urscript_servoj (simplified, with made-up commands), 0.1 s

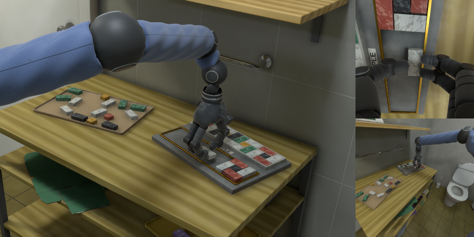R joints 118 42 -136 72 -71 28 -53, 898 -537 50, 0 1 -100, -98 18 0, 20, tips 0 -22 159, 15 20 160, -15 20 160. Torso joints 540. Base. Camera -149 -1284 793, 69 57 -44, 66 -75 5
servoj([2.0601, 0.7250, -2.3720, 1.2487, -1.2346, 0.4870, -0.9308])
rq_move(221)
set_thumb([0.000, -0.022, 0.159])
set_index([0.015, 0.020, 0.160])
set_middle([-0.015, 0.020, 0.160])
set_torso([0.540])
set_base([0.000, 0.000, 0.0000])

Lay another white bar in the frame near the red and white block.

servoj([2.0480, 0.7306, -2.3672, 1.2570, -1.2245, 0.4751, -0.9225])
rq_move(247)
set_thumb([0.000, -0.019, 0.157])
set_index([0.015, 0.018, 0.159])
set_middle([-0.015, 0.018, 0.159])
set_base([0.000, 0.000, 0.0003])
